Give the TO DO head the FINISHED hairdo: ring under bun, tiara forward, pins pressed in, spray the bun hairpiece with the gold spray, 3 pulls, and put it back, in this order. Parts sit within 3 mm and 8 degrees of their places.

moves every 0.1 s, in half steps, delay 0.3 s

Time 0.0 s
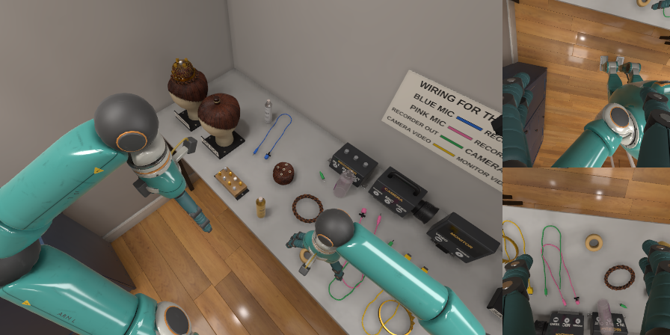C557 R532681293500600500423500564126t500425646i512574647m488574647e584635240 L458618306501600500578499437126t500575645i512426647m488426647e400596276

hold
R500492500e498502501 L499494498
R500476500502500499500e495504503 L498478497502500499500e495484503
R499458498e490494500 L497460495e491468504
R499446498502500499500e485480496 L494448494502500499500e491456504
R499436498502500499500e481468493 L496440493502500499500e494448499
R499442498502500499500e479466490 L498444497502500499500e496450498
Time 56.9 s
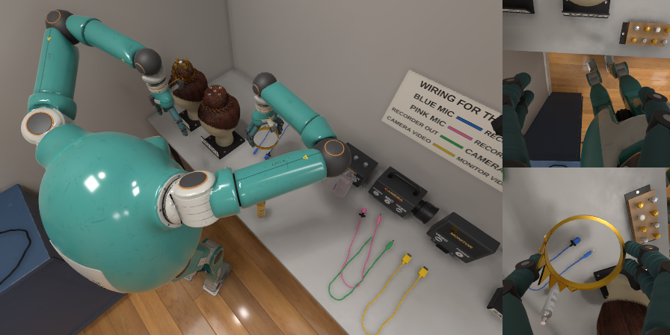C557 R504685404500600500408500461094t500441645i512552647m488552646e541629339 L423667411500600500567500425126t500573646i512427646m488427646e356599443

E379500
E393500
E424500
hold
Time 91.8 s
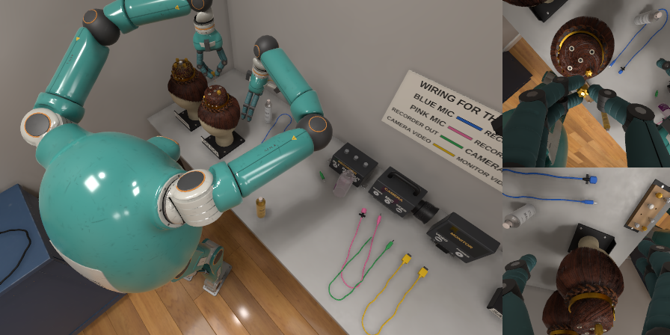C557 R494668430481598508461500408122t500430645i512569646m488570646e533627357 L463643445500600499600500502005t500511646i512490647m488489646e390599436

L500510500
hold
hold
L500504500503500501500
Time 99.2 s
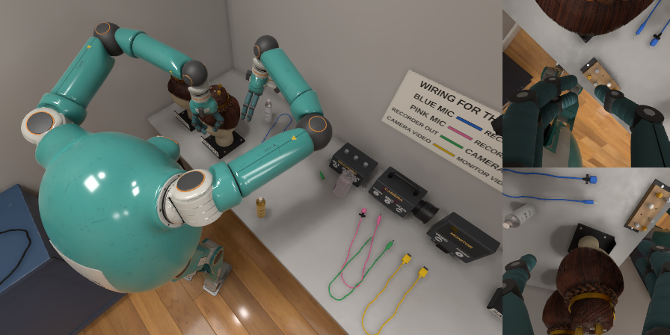C557 R494668430481598508461500408122t500430645i512569646m488570646e533627357 L455681405500600500600500495020t500519645i512482646m488482647e392612439

L547594459
L550592460
L548590461
L539572469
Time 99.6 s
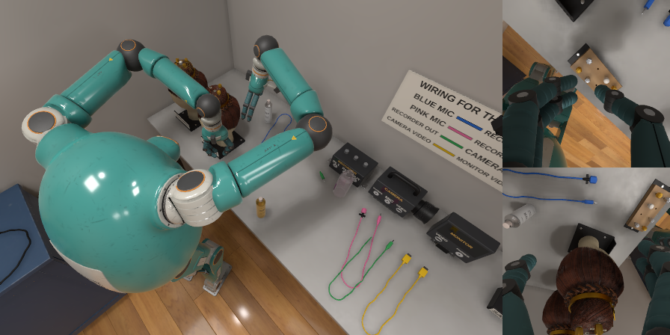C557 R494668430481598508461500408122t500430645i512569646m488570646e533627357 L464701394500600500600500494020t500519645i512482646m488482647e406623433

L528552479
L513526490
L505508496
hold
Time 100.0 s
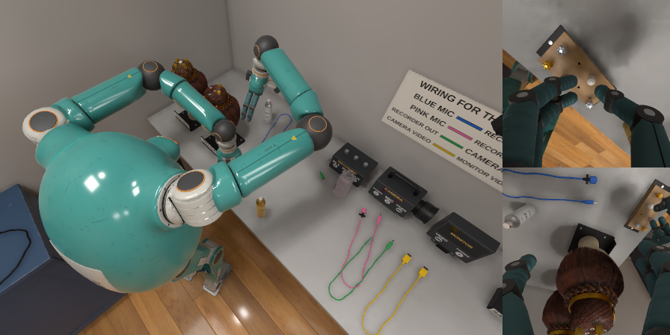C557 R494668430481598508461500408122t500430645i512569646m488570646e533627357 L473718386500600500600500494020t500519645i512482646m488482647e415634425

hold
hold
hold
L498500501
hold
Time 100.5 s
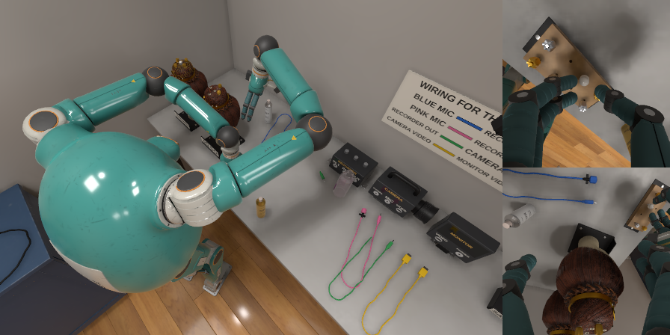C557 R494668430481598508461500408122t500430645i512569646m488570646e533627357 L474721385500600500600500494020t500519645i512482646m488482647e416635424

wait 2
L498514501502498499500
L498528501503498497500
L500534500
L501530502
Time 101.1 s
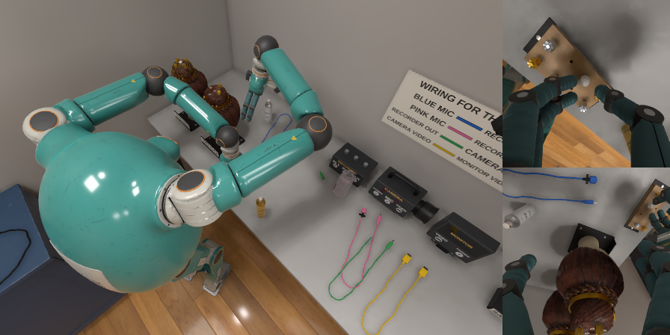C557 R494668430481598508461500408122t500430645i512569646m488570646e533627357 L474722386501600501600499495020t500519645i512482646m488482647e416635424

L501518502
hold
L500500500
hold
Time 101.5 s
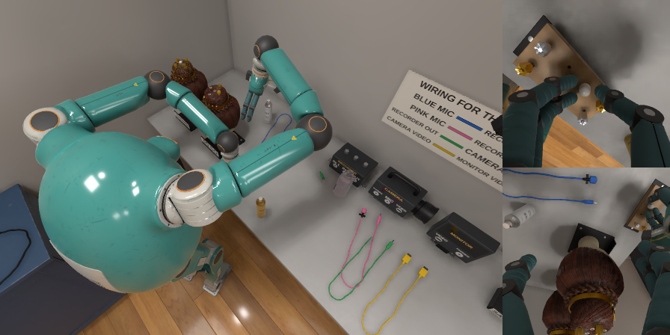C557 R494668430481598508461500408122t500430645i512569646m488570646e533627357 L474728386502600502600498495020t500519645i512482646m488482647e416639424

hold
L499500498
hold
L501500497
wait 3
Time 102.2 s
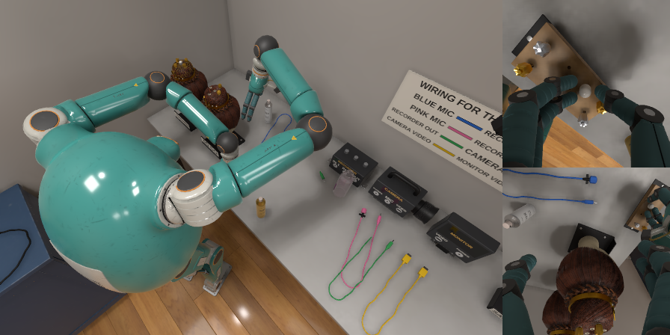C557 R494668430481598508461500408122t500430645i512569646m488570646e533627357 L473728386502600502600498495020t500519645i512482646m488482647e416639424

Lt500495500i500504500m500505500
hold
Lt500495500i500504500m500506500
Lt500495500i500505500m500506500
Lt500495500m500506500
Lt500495500i500505500m500506500
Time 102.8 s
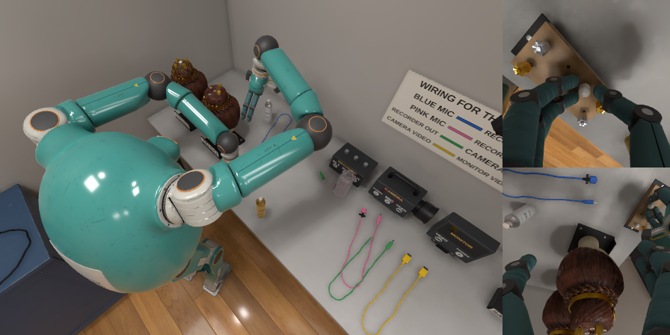C557 R494668430481598508461500408122t500430645i512569646m488570646e533627357 L474728385502600502600498495013t500515645i512484646m488486647e416639424

Lt500501500i500499500m500506500
Lt500498499i500502499m500502499
Lt500495498i500503498m500502498
Lt500495498i500503499
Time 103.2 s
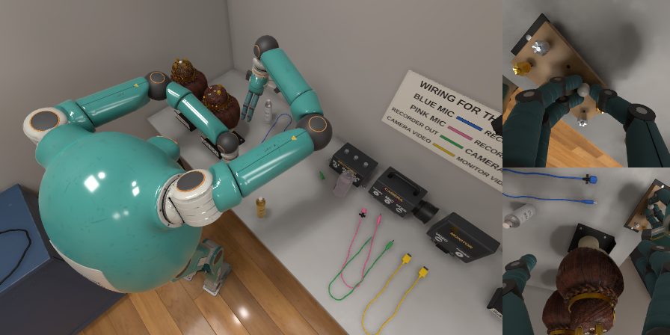C557 R494668430481598508461500408122t500430645i512569646m488570646e533627357 L474728385502600502600498495005t500511646i512487647m488491647e416639424

L500490500i500503499m500503498
L497470499m500503499
L497450499i500504499
L498438501
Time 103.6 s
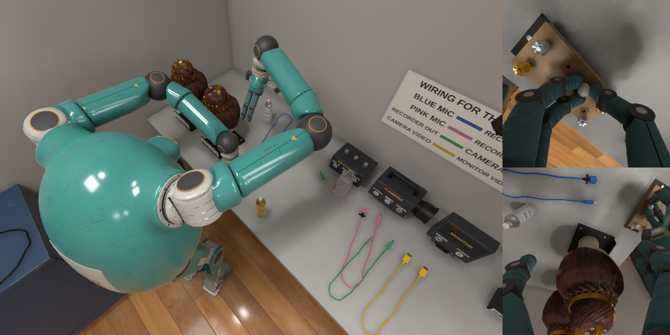C557 R494668430481598508461500408122t500430645i512569646m488570646e533627357 L474728385502600502600498495004t500511645i512487646m488492646e416639424

L500422500
L500404500
L499392503
L497390508
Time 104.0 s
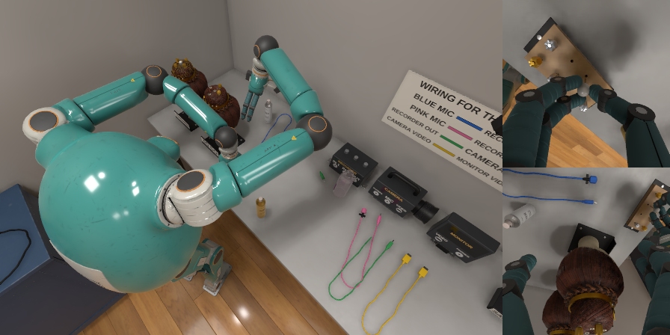C557 R494668430481598508461500408122t500430645i512569646m488570646e533627357 L473716385502600502600498495004t500511645i512487647m488493646e415630426

L494392516499502503500
L493394527t500496499
L490400542
L487406554
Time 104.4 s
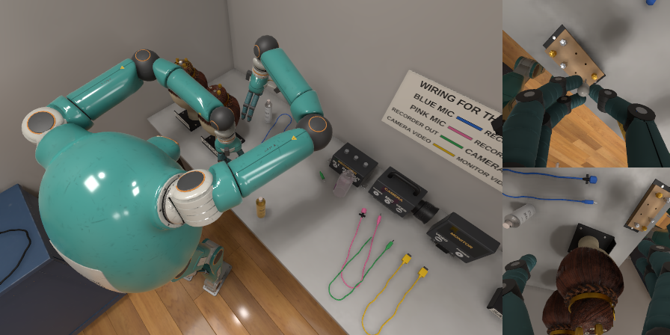C557 R494668430481598508461500408122t500430645i512569646m488570646e533627357 L473693386502600502600498495004t500511645i512488647m488493646e411617428

L483414565
L481422574
L480428582
L478434587
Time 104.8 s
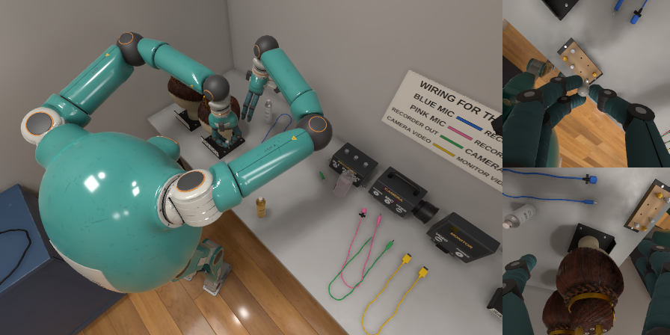C557 R494668430481598508461500408122t500430645i512569646m488570646e533627357 L471672396502600501600499495004t500511646i512488647m488493646e403607432

L479436589499500503500
L479436589
L479438589
L478442591
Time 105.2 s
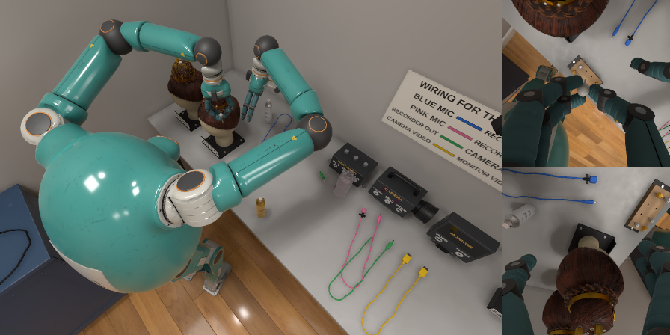C557 R494668430481598508461500408122t500430645i512569646m488570646e533627357 L466657414501600501600499495004t500511646i512487647m488493646e393602436

L478462591
L480494588
L484524567t500496498i500505498m500501500
L493540534
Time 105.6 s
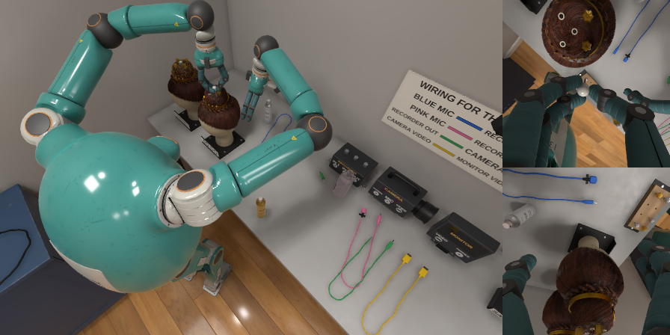C557 R494668430481598508461500408122t500430645i512569646m488570646e533627357 L461644433501600500600499495004t500511646i512487647m488493646e387599437

L498536510500500500500
L500518500
hold
hold
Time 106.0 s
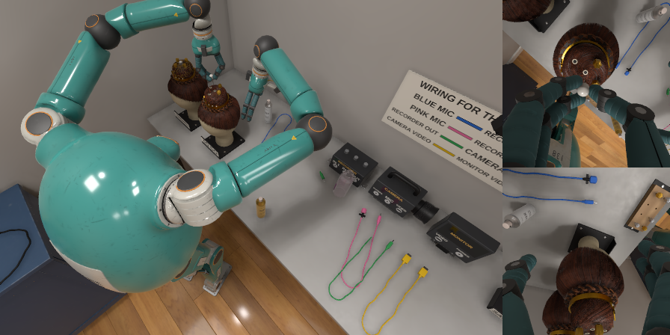C557 R494668430481598508461500408122t500430645i512569646m488570646e533627357 L459649445500600500600500495004t500511645i512488647m488492647e385603440

hold
L501504497502500504500
L503506497502500505500
L503508497501500508500
L503510497501500508500
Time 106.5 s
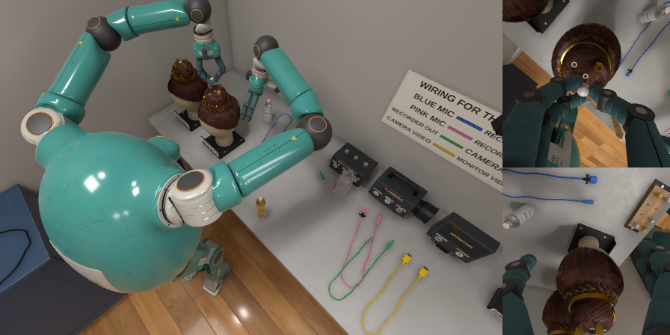C557 R494668430481598508461500408122t500430645i512569646m488570646e533627357 L459650445500600500600500495004t500511645i512488646m488492647e385603440

L501512497
L500514500
L500518500
L500518500
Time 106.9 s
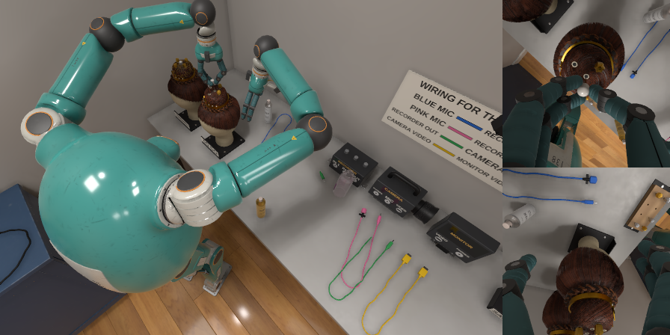C557 R494668430481598508461500408122t500430645i512569646m488570646e533627357 L459652444495600502600506495004t500511645i512488646m488492647e388604439

hold
hold
hold
L500502500t500493497i500507497m500504498
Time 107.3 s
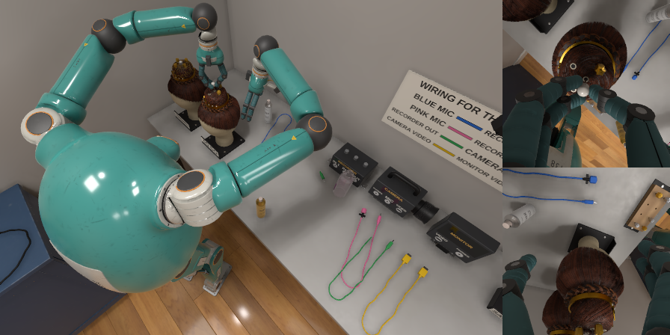C557 R494668430481598508461500408122t500430645i512569646m488570646e533627357 L459656444494600502600506495004t500511645i512488646m488492647e388605440

L501506502t500491497i500509497m500505498
L501510502t500491496
L500512500i500509497
Lm500503499
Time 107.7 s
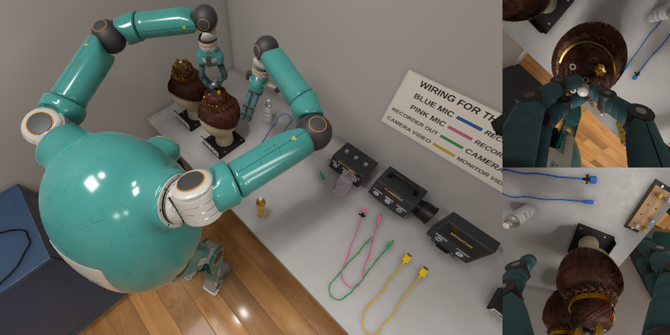C557 R494668430481598508461500408122t500430645i512569646m488570646e533627357 L459656444495600502600505495003t500510645i512488646m488493646e388605440

hold
hold
hold
Lt500496498i500505498m500501499
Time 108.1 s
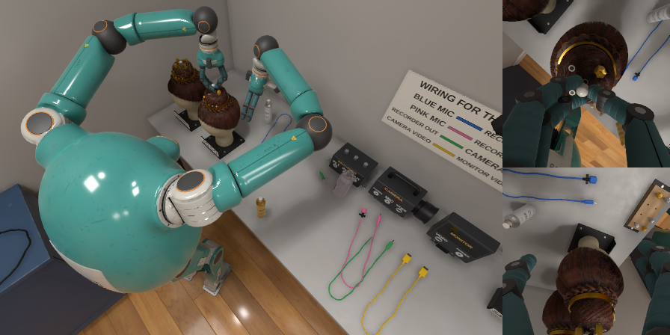C557 R494668430481598508461500408122t500430645i512569646m488570646e533627357 L459657444495600502600505495001t500509645i512488646m488494646e388606440

Lt500499500i500501500m500501500
L500502500t500501500i500498500m500498500
Lt500503500i500497500m500497500
Lt500504500i500496500m500495500
Lt500508500i500494500m500489500
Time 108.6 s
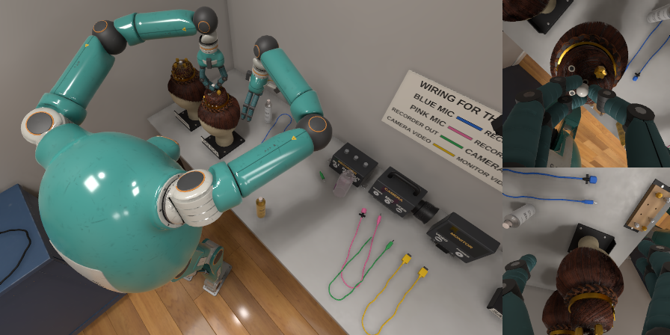C557 R494668430481598508461500408122t500430645i512569646m488570646e533627357 L459657444495600502600505495003t500510645i512487647m488494646e388606440

Li500493500m500488501
Li500496500m500491501
Li500501500m500497501
hold
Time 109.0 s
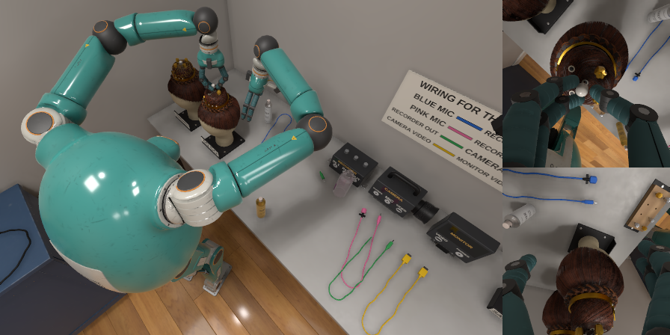C557 R494668430481598508461500408122t500430645i512569646m488570646e533627357 L459658444495600502600506495014t500516645i512482647m488487646e388606440

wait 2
L500488500499500498500
L498466501498500490500
L498462501497500488500
L498480501e489486500
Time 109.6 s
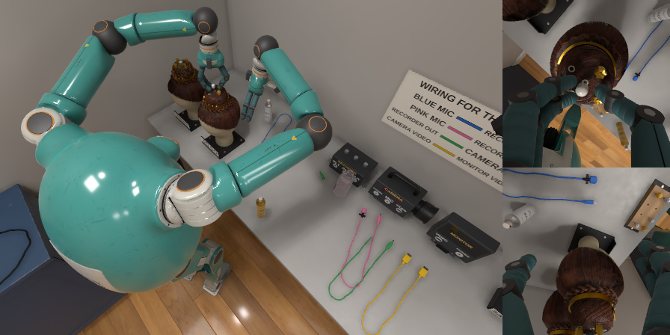C557 R494668430481598508461500408122t500430645i512569646m488570646e533627357 L459657444495600502600505495020t500519645i512482647m488482647e388606440

hold
hold
hold
L487498501
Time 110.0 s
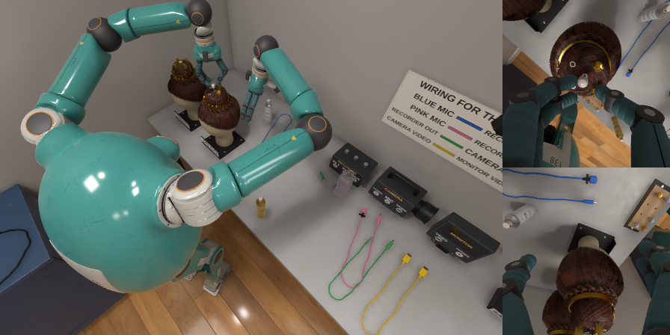C557 R494669430481598508461500408122t500430645i512569646m488570646e533627357 L459652444500600500600500495020t500519645i512482647m488482647e385603440

L475498503
L469500505
L471504504
L484508503
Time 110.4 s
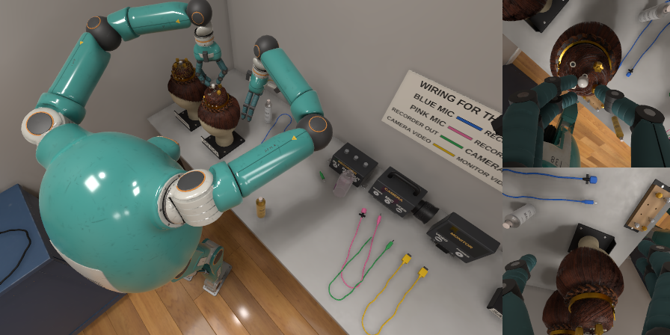C557 R494668430481598508461500408122t500430645i512569646m488570646e533627357 L457652444500600500600500495020t500519645i512482647m488482647e382603441

L496510500
L502516499
L502522499t500501501
L503528501
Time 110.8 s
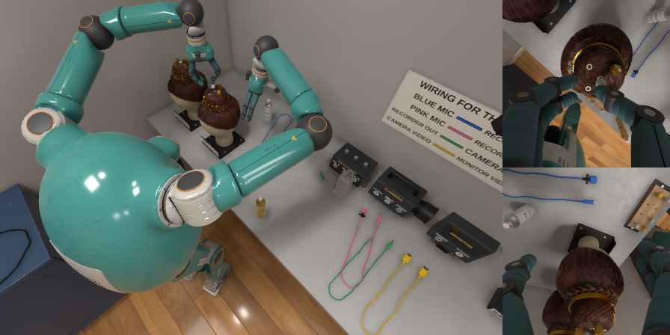C557 R494668430481598508461500408122t500430645i512569646m488570646e533627357 L453653445500600500600500495020t500518645i512482647m488482647e378603442

L501532502t500502502
L498528501t500503502
hold
Lt500504502
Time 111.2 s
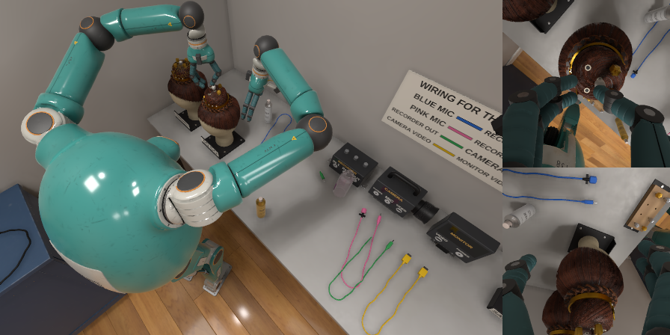C557 R494668430481598508461500408122t500430645i512569646m488570646e533627357 L453655445501600500600499495019t500517644i512482647m488482647e378605443

hold
L498510501t500504502
L498490501
L498468495500502504500t500505502
L498454470501510502500t500501501
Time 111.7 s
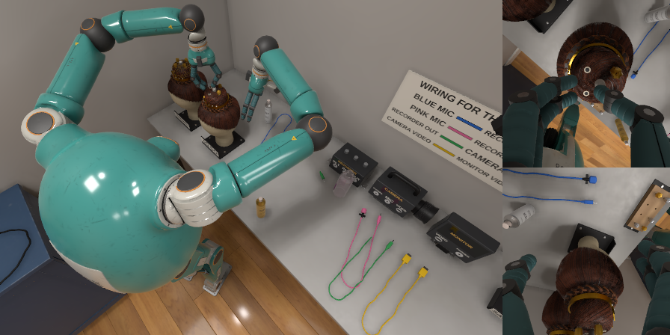C557 R494669430481598508461500408122t500430645i512569646m488570646e533627357 L453656445502600500600498495019t500518645i512482647m488482647e378605443

L498462442500518500500t500499499
L496504423500520500500t500498499
L496544414501518502500t500498499
L496568414500516500500
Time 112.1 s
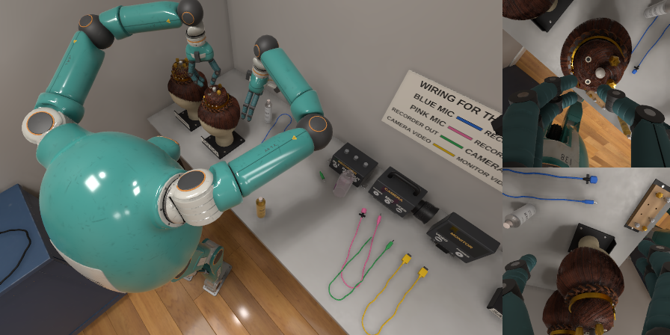C557 R494668430481598508461500408122t500430645i512569646m488570646e533627357 L453649439501600500599499488022t500521647i512482647m488482647e379601442

L497572416500514500500
L498574418498512501500
L501576420498512501500
L509580423498514501500e541530493
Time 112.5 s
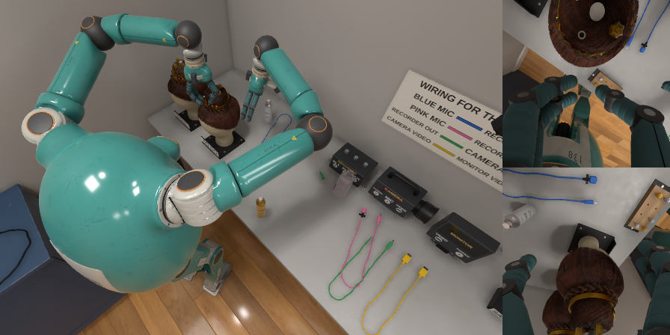C557 R494668430481598508461500408122t500430645i512569646m488570646e533627357 L452661420500600501597500476021t500520646i512482647m488482647e381605442

L517582426500514500500
L527584433500514500500
L534586439500514500500
L542586443499514498500
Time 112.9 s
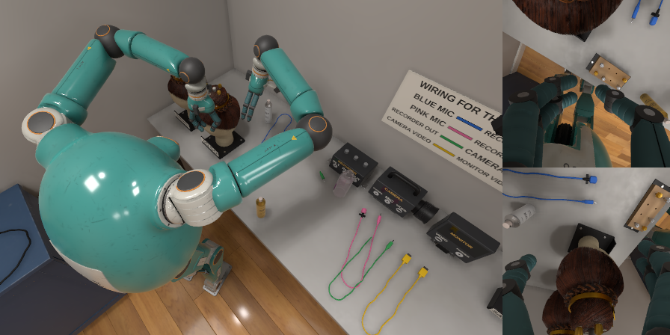C557 R494668430481598508461500408122t500430645i512569646m488570646e533627357 L454678404500600501594500466021t500519646i512482647m488482647e389612441

L549586449499512498500
L552586455498512501500
L556584459500512500500
L559584460499512498500
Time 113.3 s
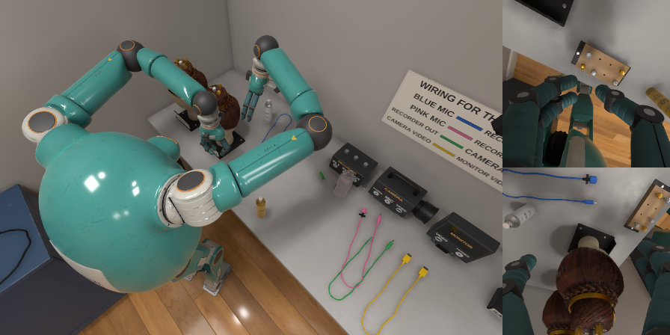C557 R494668430481598508461500408122t500430645i512569646m488570646e533627357 L462696391500600500590500457021t500519646i512482647m488482647e404623435

L555580462499512498500
L545566469499510498500
L531546477499508498500
L517524488
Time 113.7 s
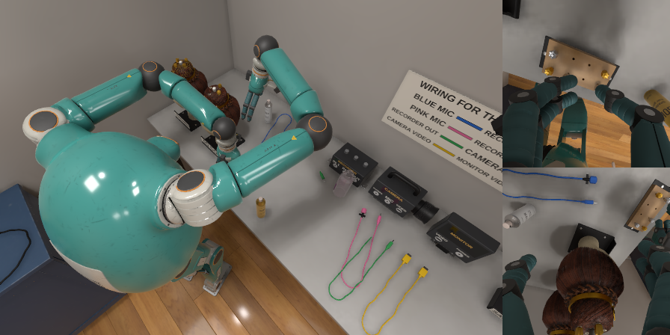C557 R494668430481598508461500408122t500430645i512569646m488570646e533627357 L474714383499600500586500449021t500519646i512482647m488482647e416635424

hold
hold
hold
L500514500503500497500
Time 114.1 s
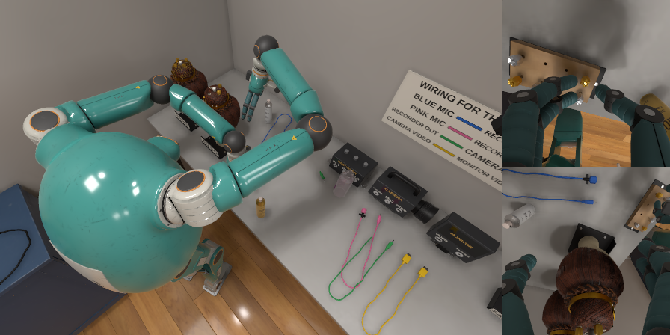C557 R494668430481598508461500408122t500430645i512569646m488570646e533627357 L479721380500600500584500445021t500519646i512482647m488482647e419640420

L500528500504500494500
L499532498
L500528500
L500518500
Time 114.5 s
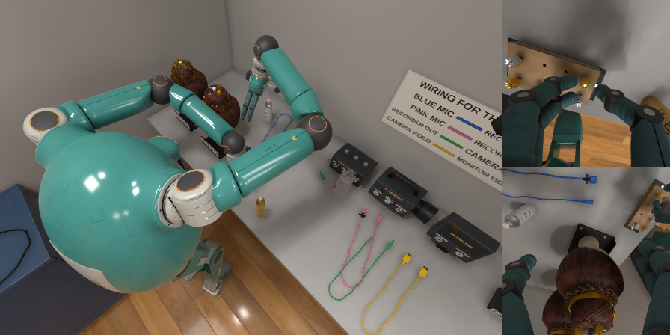C557 R494668430481598508461500408122t500430645i512569646m488570646e533627357 L479724380502600501584499445021t500519646i512482647m488482647e419641420

L500506500
hold
hold
Lt500494500i500505500m500506500
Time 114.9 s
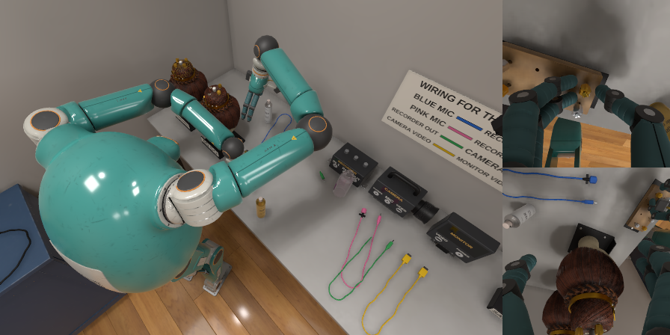C557 R494668430481598508461500408122t500430645i512569646m488570646e533627357 L479727380503600501584498445021t500519646i512482647m488482647e419643419

hold
Lt500494500i500505500m500506500
Lt500494500i500505500m500506500
Lt500494500i500505500m500506500
Lt500494500i500505500m500506500
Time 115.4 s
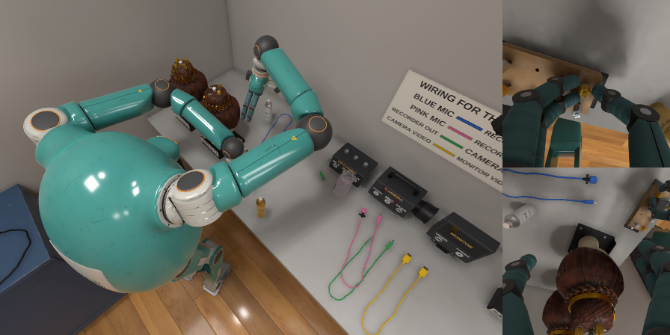C557 R494668430481598508461500408122t500430645i512569646m488570646e533627357 L479727380503600501584498445011t500514646i512486647m488487647e419643419

Lt500498499i500502499m500502499
Lt500495497i500503498m500504498
L500492500
L500472500m500503498
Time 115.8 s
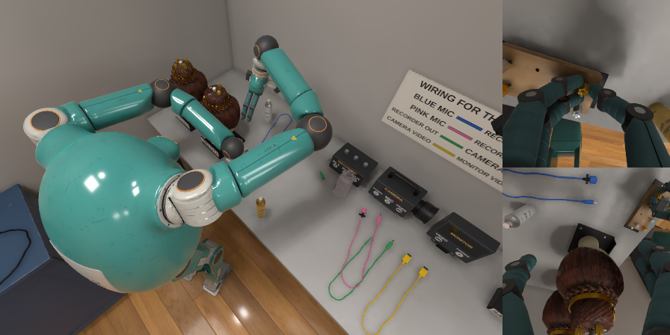C557 R494668430481598508461500408122t500430645i512569646m488570646e533627357 L479727380503600501584498445005t500511647i512488647m488490648e419643419

L498454501t500496498
L493446503500498500500
L483436510500494500500
L467424519500488500500
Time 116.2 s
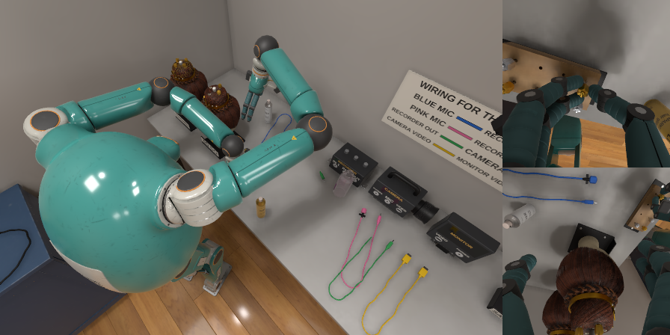C557 R494668430481598508461500408122t500430645i512569646m488570646e533627357 L479722380503600501584498446004t500510645i512489646m488490647e419640420

L455416527500486500500
L447418533499486503500
L444420536499488503500
L445420538499488503500
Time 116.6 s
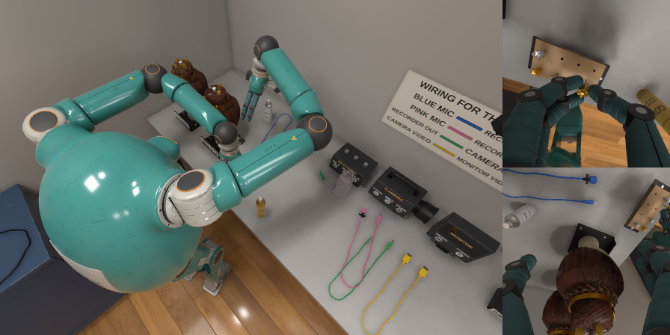C557 R494668430481598508461500408122t500430645i512569646m488570646e533627357 L472706383503600502588498452004t500511645i512489646m488490647e413630427

L447422544499486503500
L452422550501486502500
L459422556501486502500
L468424561499486503500
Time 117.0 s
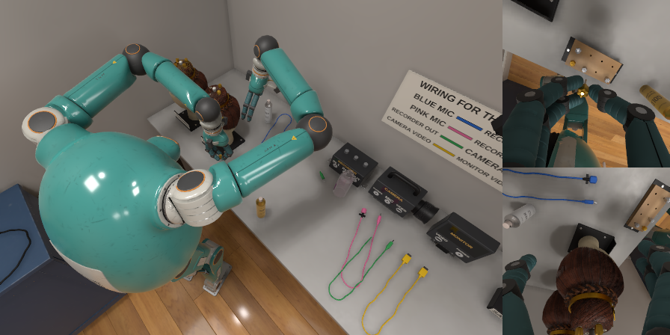C557 R494668430481598508461500408122t500430645i512569646m488570646e533627357 L461689392502600501592498461004t500511645i512489646m488490647e401619436

L475426566499486503500
L484426571498486501500
L493428576498486501500
L501432579501486502500e471466500
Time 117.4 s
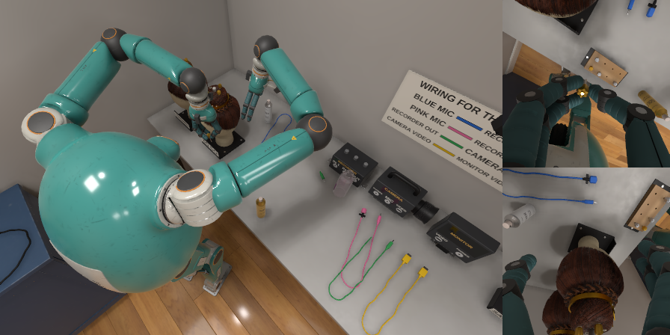C557 R494668430481598508461500408122t500430645i512569646m488570646e533627357 L453673405501600501596499471004t500511645i512489646m488490647e388610441

L503434580501486502500e479468496
L504434582500486500500
L504442582498486501500
L505450583499484503500
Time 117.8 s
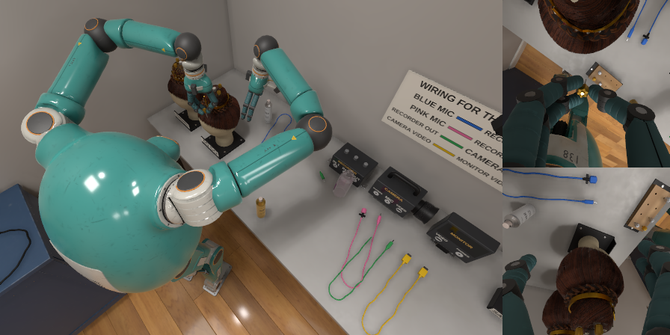C557 R494668430481598508461500408122t500430645i512569646m488570646e533627357 L453657421501600501598499481004t500511645i512489646m488490647e380604442

L506474567501486502500
L505508540502490499500
L501522517502494499500
L499514507
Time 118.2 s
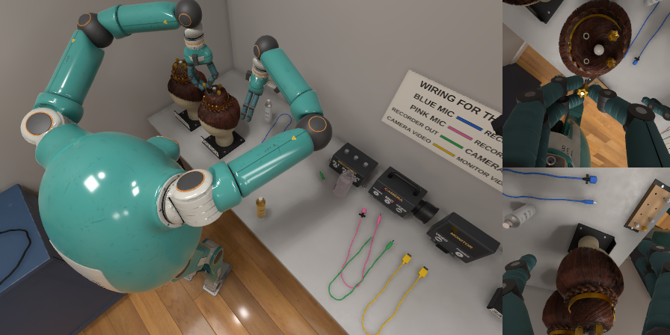C557 R494668430481598508461500408122t500430645i512569646m488570646e533627357 L454647438500600500600500492004t500511645i512489646m488490647e380601441

hold
hold
L501500497
L501502497501500502500
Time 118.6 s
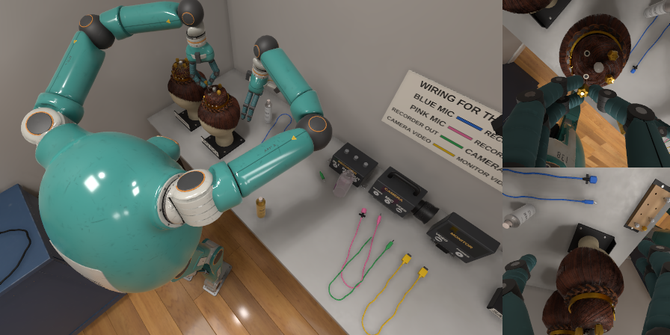C557 R494668430481598508461500408122t500430645i512569646m488570646e533627357 L454650441500600500600500495004t500511645i512489646m488490647e379602442

L502504499500500504500
L504504498501500506500
L504504498501500508500
L504506498503500507500
L504508498503500507500
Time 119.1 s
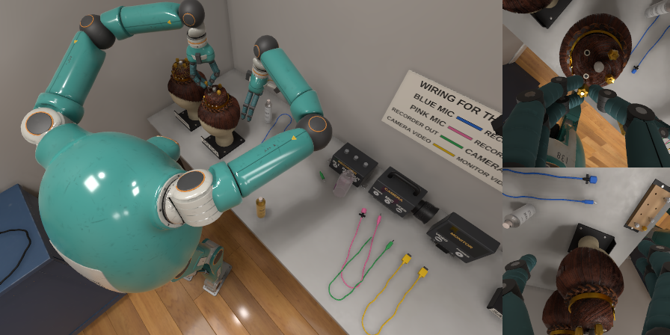C557 R494668430481598508461500408122t500430645i512569646m488570646e533627357 L454651440498600500600502495004t500511645i512489646m488490647e381602441

L502508499502500505500
L502512499
L500516500
L500518500
